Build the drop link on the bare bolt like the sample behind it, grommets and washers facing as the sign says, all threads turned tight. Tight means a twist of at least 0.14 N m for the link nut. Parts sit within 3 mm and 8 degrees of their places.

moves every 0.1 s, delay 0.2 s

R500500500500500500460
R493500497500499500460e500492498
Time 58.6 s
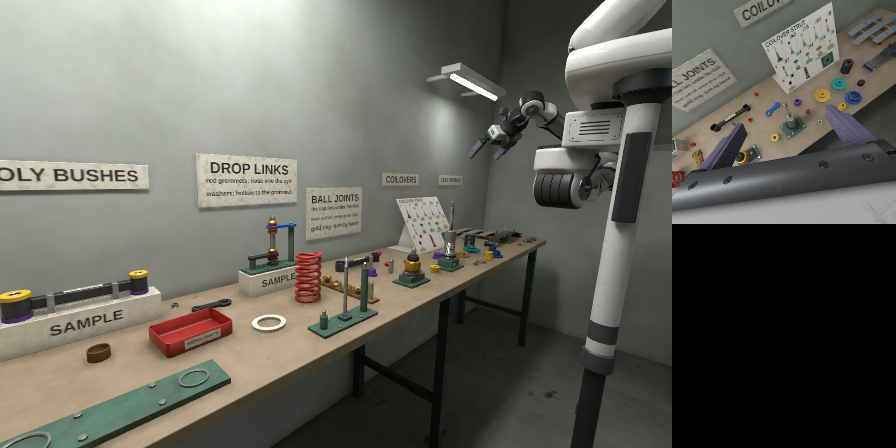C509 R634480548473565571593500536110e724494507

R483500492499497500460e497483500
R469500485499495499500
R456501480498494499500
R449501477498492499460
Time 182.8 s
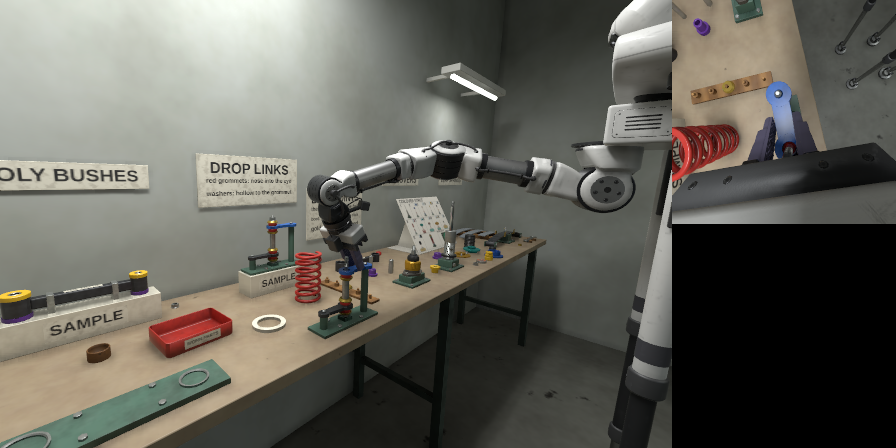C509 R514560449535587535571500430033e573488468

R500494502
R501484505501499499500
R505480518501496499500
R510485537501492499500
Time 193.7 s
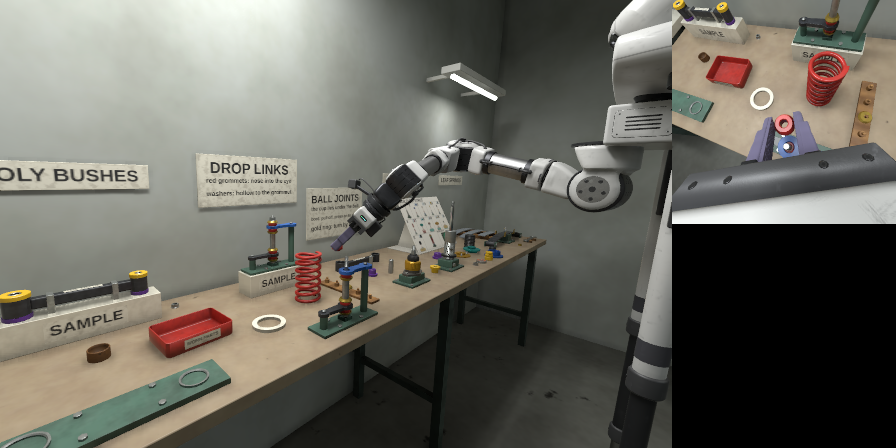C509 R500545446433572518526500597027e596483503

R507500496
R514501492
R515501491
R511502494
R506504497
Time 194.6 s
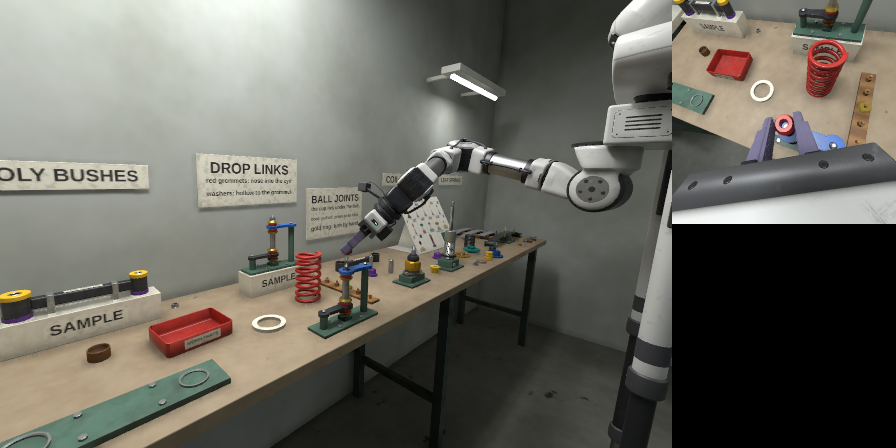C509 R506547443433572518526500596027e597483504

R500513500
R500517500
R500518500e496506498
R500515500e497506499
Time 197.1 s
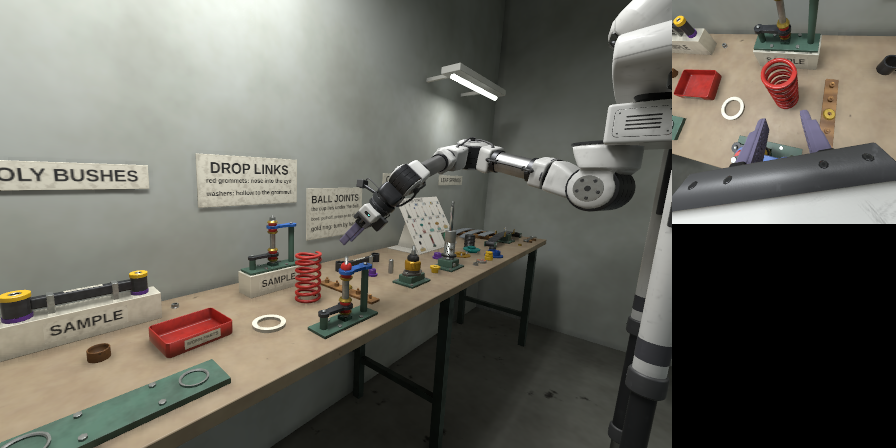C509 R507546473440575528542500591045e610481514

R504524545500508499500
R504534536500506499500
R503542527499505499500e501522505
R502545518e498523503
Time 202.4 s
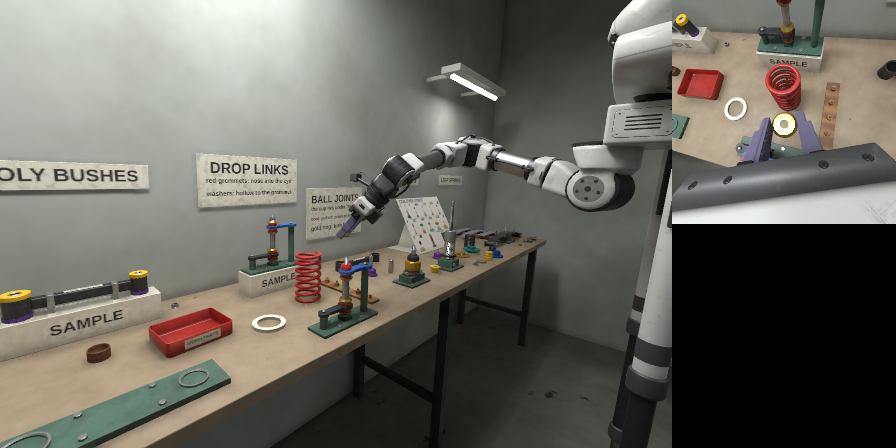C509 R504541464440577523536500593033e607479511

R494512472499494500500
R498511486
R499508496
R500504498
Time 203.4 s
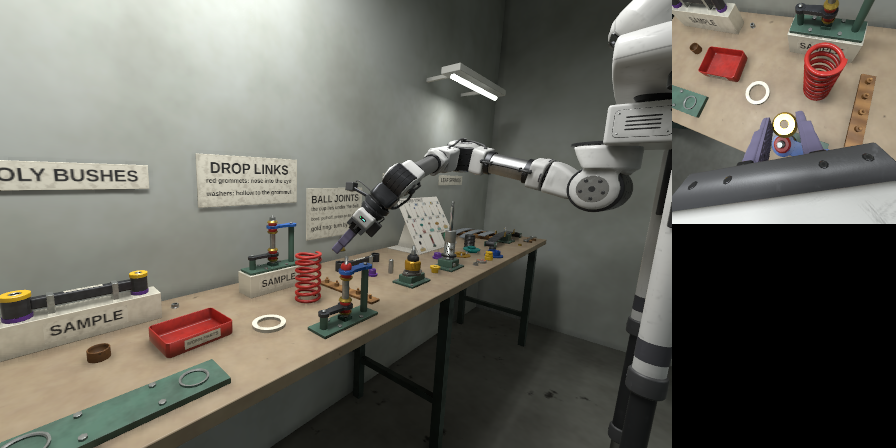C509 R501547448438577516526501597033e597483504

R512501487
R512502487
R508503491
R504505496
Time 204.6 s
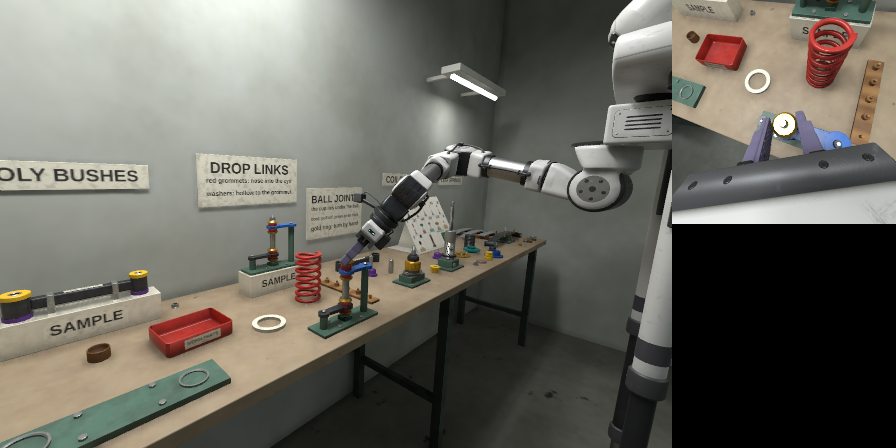C509 R506556443438577516526501597033e595487504

hold
hold
R500504500500499500512
Re500497499
R500504500500500499500
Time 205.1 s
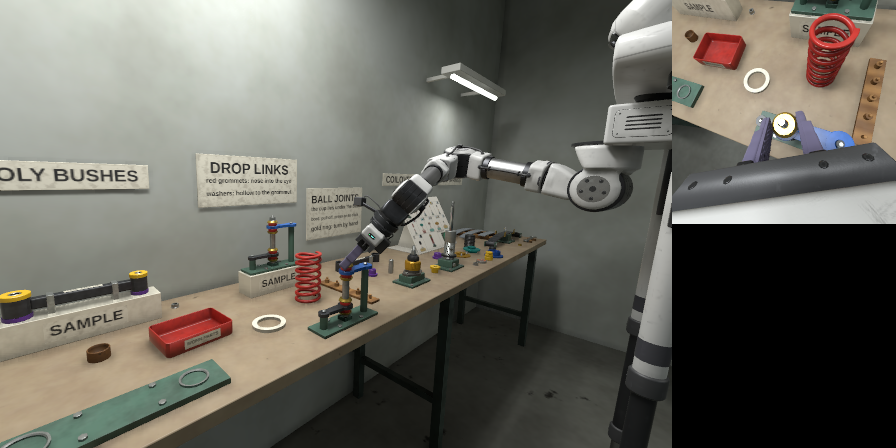C509 R506556443437576516526501597033e595488504

hold
R500494500
R500486500
R500476500
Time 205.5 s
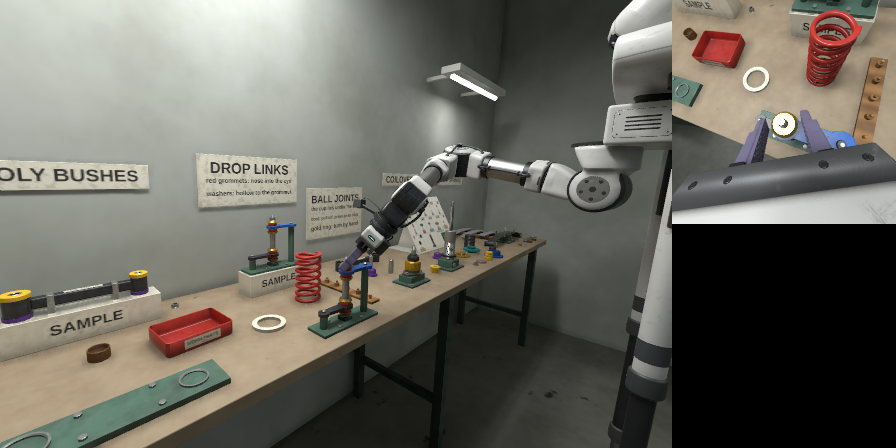C509 R506557443438577516526500597045e595487503

R501469500
R500469500500500501500
R500477500
R500487501
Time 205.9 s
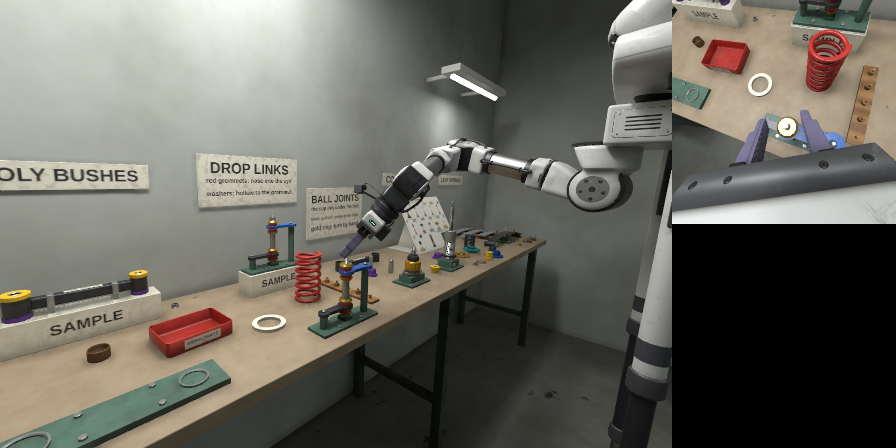C509 R506547443438576516526500597045e597482503

hold
R500499500
hold
hold
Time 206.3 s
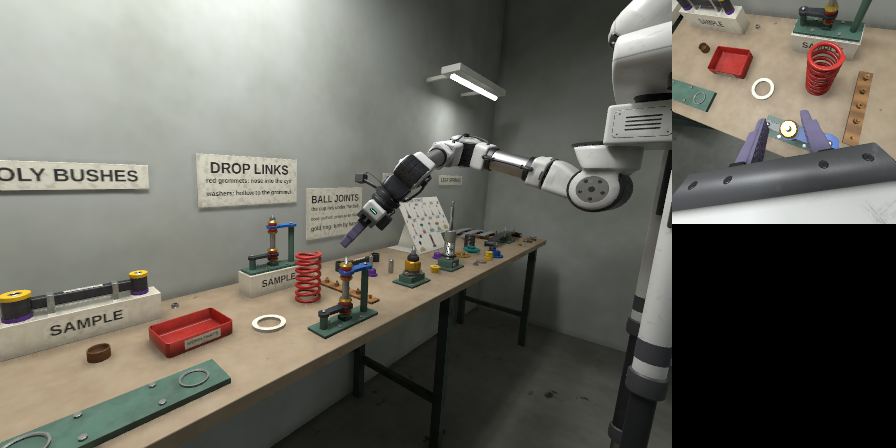C509 R506542443437576516526501597045e598479504

B500501500
B500503500
B501505500
B501508500
B501511500
B501514500
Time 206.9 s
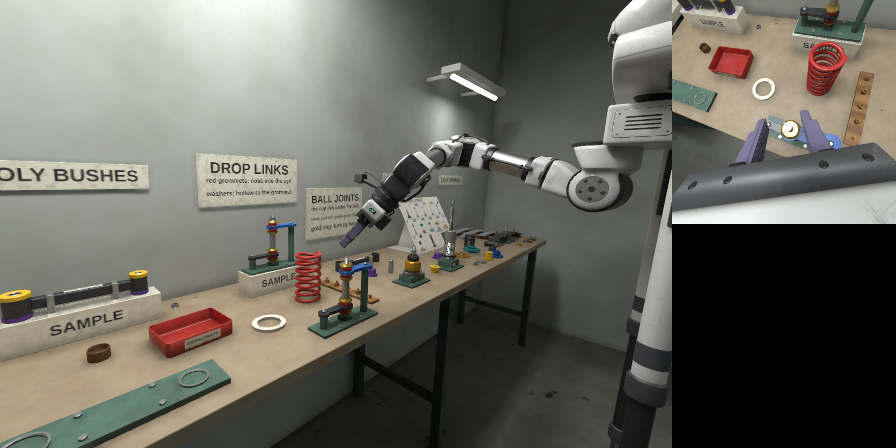C509 R505542442437576516526501597045e597479503

B501517500
B502519500
B502522500
B502524500
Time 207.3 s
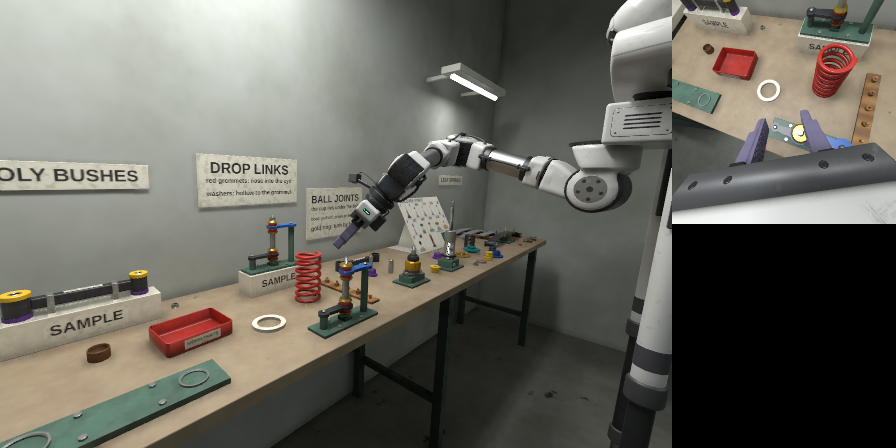C509 R501542438437576516526501597045e592479498

B502527500
B503529501
B503531501
B503533500
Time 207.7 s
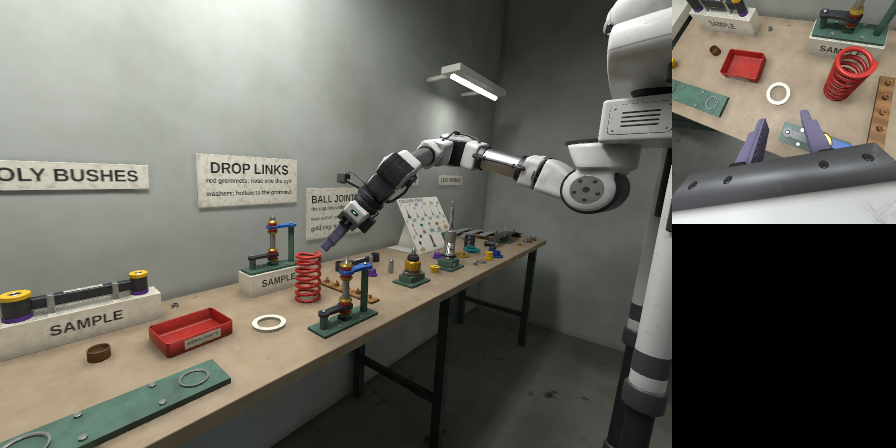C509 R494542432437576516526501597045e586479492

B503536500
B504538500
B504539500
B504540500
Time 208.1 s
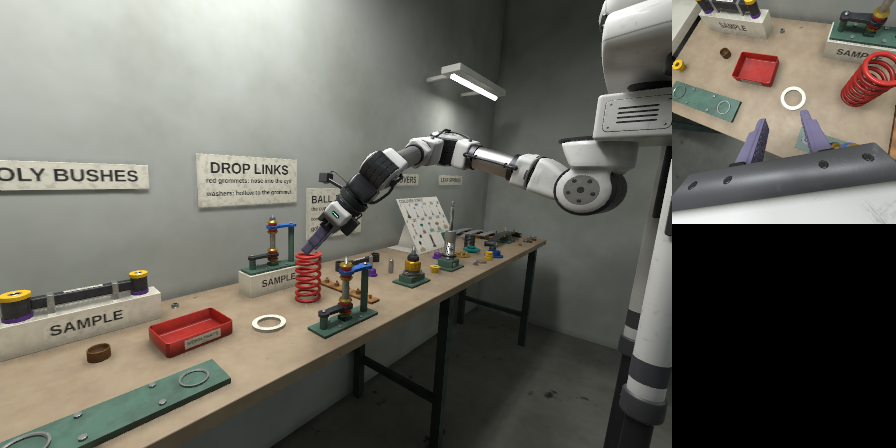C509 R484542422437576516525501597045e576479482

B504541501
B504543501
B504544500
B504545500
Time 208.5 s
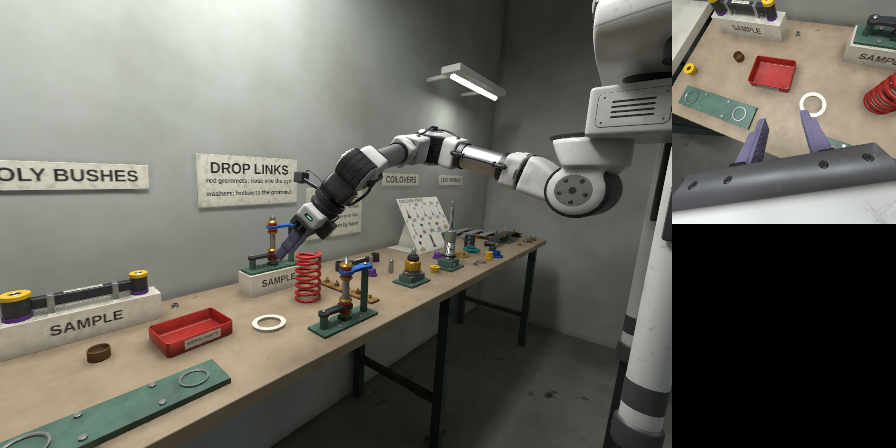C509 R469542409437576516525501597045e559479468

B504546500
B504547501
B504547500
B504547500
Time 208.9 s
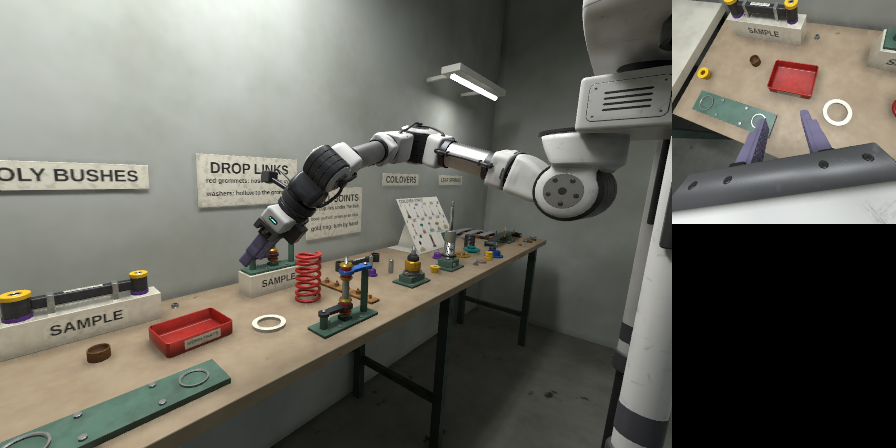C509 R455542395437576516525501597045e545479454

B505547500
B505547501
B504547501
B504547500
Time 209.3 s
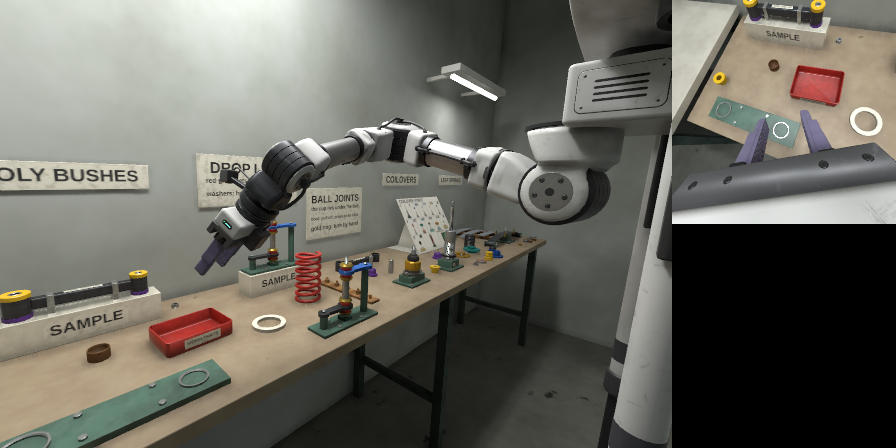C509 R441542382437576516525501597045e530479441

B504546500
B504545500
B504544501
B504543500
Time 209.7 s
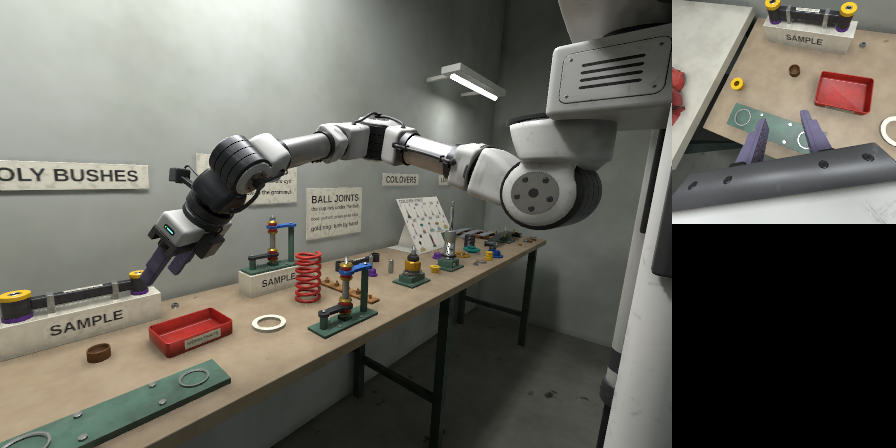C509 R426542368437576516525501597045e516479427

B504542500
B504540500
B504538501
B503537501
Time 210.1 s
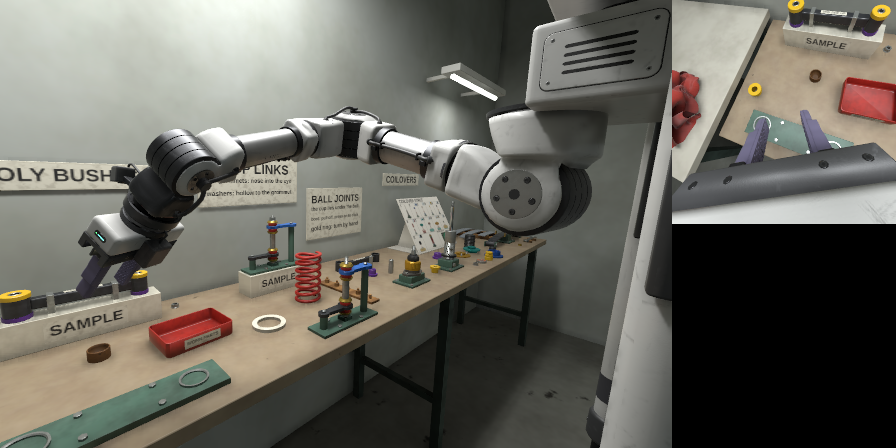C509 R413542355437576516525501597045e503479415

B503535500
B503533500
B503531500
B503529500
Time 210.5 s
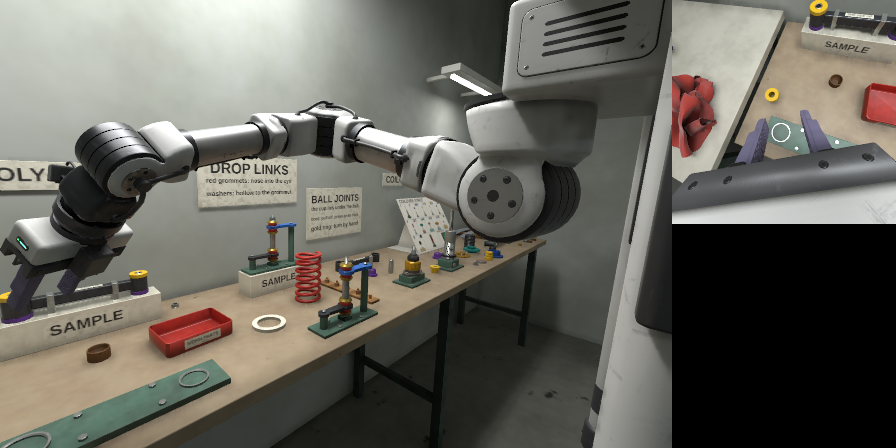C509 R403542346437576516525501597045e494479407

B502527500
B502524500
B502521500
B502519500
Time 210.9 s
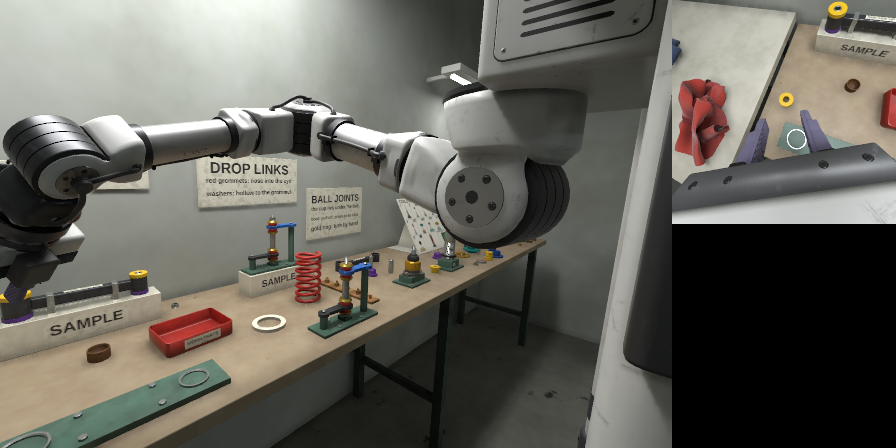C509 R393542336437576516525501597045e483479396

B502516500
B501513500
B501510501
B501508500
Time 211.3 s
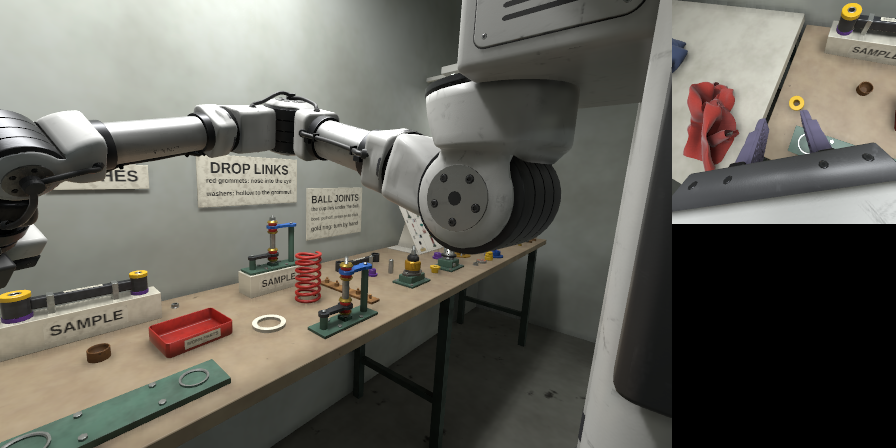C509 R388542331437576516525501597045e479479392

B500505500
hold
hold
hold
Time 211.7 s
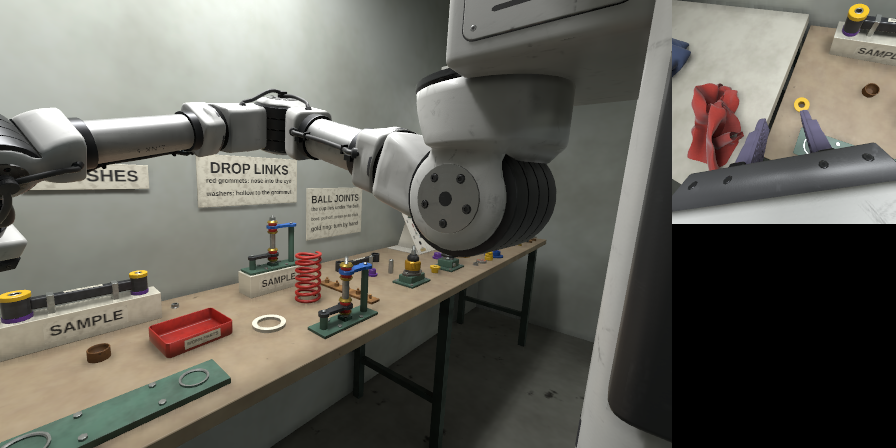C509 R385542329437576516525501597045e477479390

hold
hold
hold
R501500511500500500485
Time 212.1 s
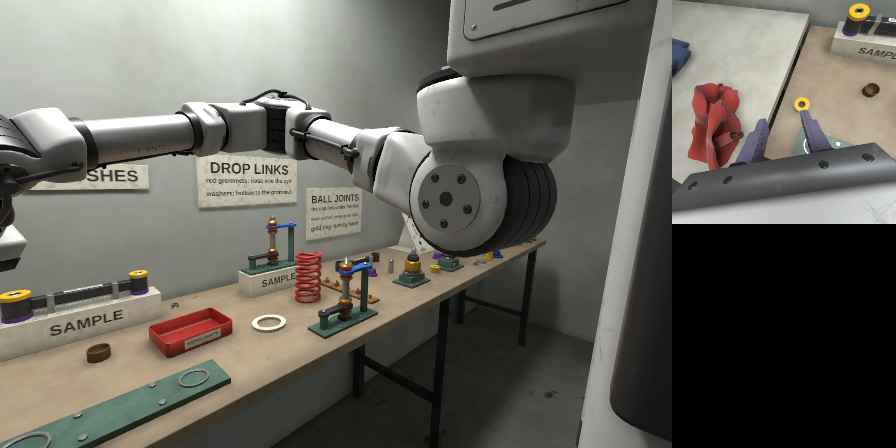C509 R385542329437576516525501597045e477479390

R501500524500501500500
R502500540500502500500
R503500550500502500500
R503500555500503500500
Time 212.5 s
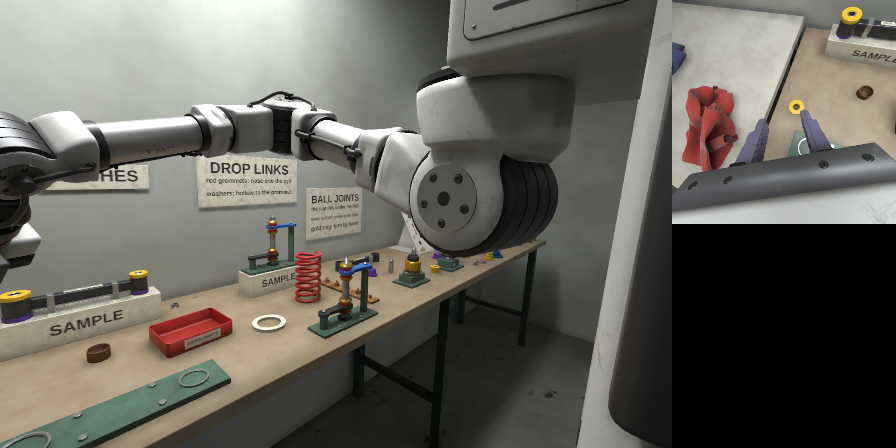C509 R385542338437576517526500597034e482480394

R503500555500503500500
R503500555500503500500
R503500556e528500514
R503500556500502500500
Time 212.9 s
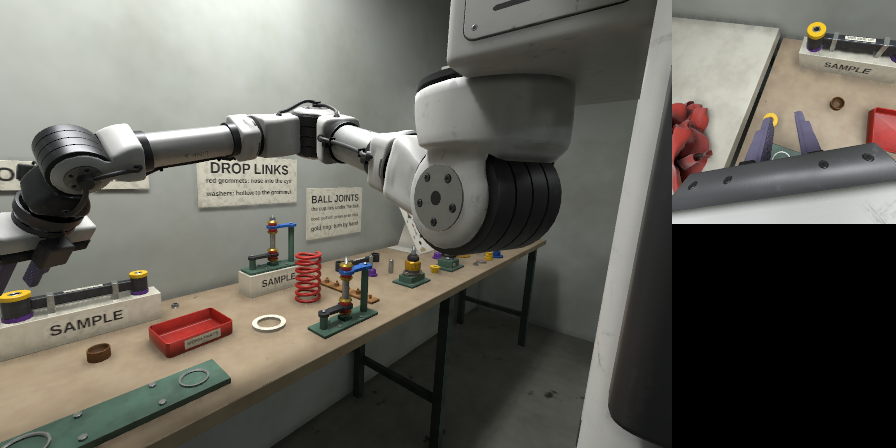C509 R386542361438576519530500595030e494481403

R503500556500503500500
R503501555500503499500
R503501556500503500500
R503502556500503500500
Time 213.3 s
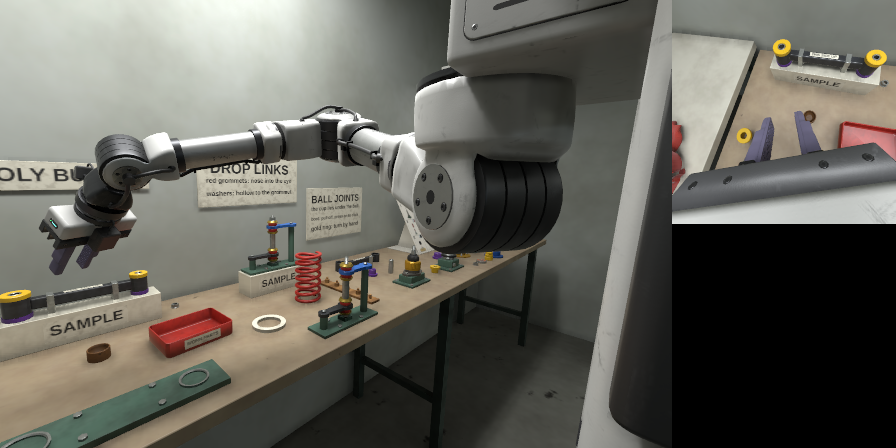C509 R386542382439576521533500594030e502481407

R503503555
R502504555500502500500
R503506555500503500500
R503508554501503500500
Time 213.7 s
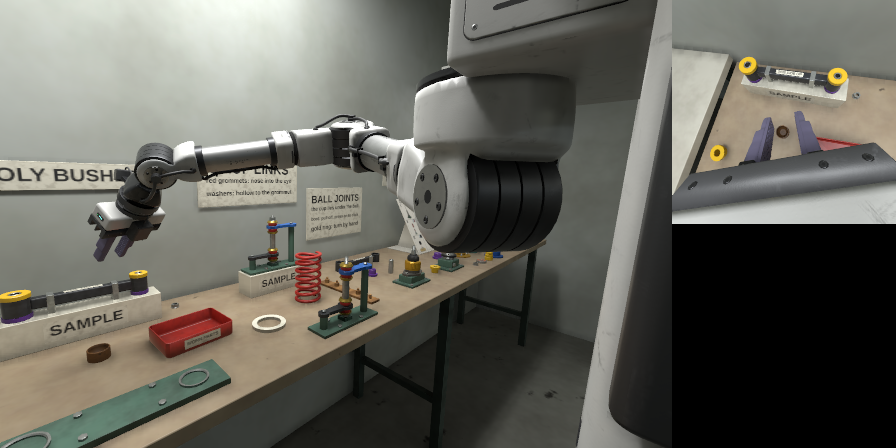C509 R386543409440577523536501593030e510486411

R503510554501503500500
R503513554
R503517553500502500500
R502522551500503500500
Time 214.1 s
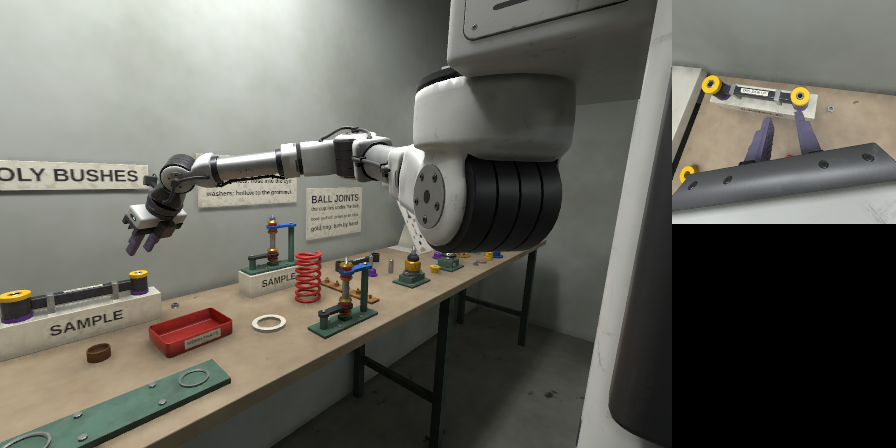C509 R386547432441577526540500592030e511492413

R502526548
R502534542500502500500
R502540534
R501544523
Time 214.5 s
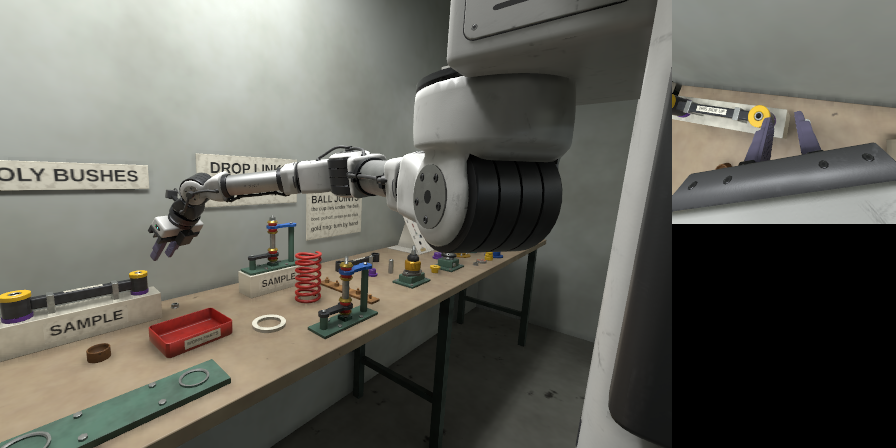C509 R386556450442577527542500591030e508499413

R500543513501501500500
R500533505
R500520501
R500510500
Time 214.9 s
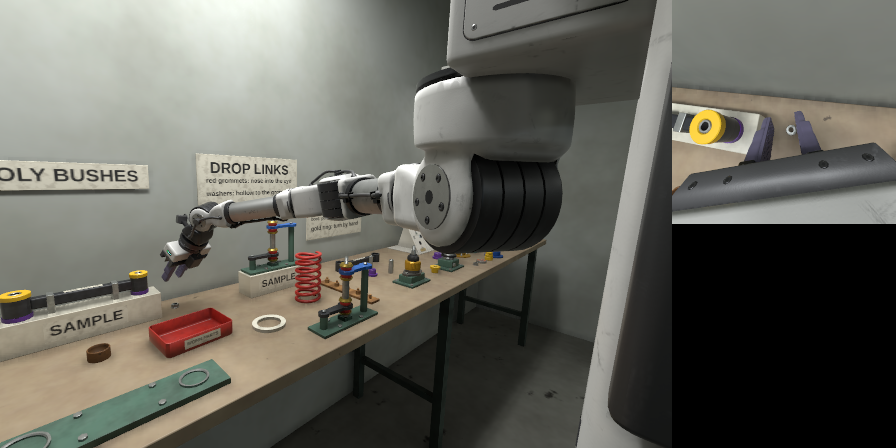C509 R386574459443577528544500590030e504511411

R499504499
hold
R500500500
hold
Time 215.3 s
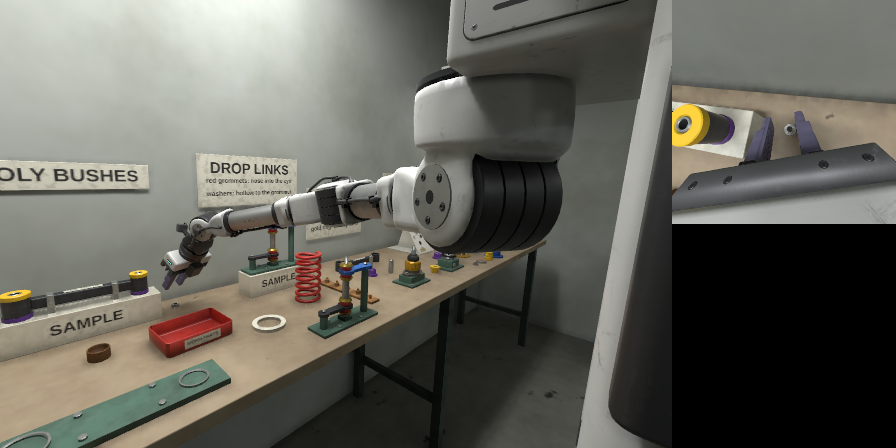C509 R386578459442577528544500590030e503514410

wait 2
R500510500
R501521501499500501500
R501528501
R501526501
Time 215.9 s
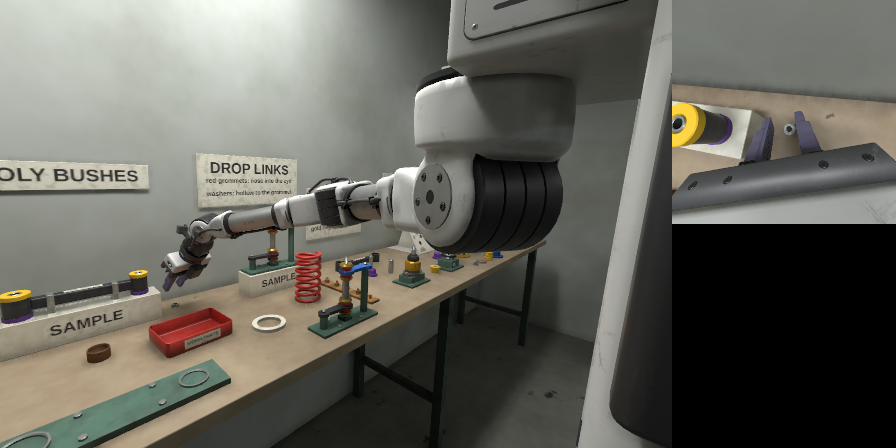C509 R386583459442577528544500590030e502517410

R500520499
R500514499
R500507500
R500502501
